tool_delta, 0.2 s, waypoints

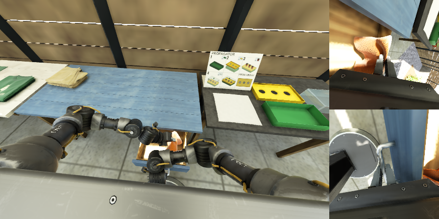R -28 803 104, 2 98 18, 11 -18 98, 12. L 53 671 276, 67 72 17, 74 -67 -9, 7. Base. Head 5 52. Camera 1510, 0 79 61, 100 0 0

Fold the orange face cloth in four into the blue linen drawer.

R501495500501500501488 L497498510500500500496 B500500500
